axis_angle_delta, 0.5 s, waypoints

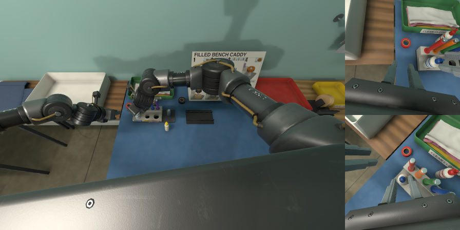R 530 135 112, 35 36 -86, 73 -69 0, 28. L 533 251 106, 53 -21 -82, -35 -94 1, 28. Camera 117 -9 702, 51 -7 -86, -14 -99 0

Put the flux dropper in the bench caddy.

right position: -7.4 -11.0 2.9; rotation: -0.57 0.82 0.01 0.5
left position: 0.0 0.0 0.0
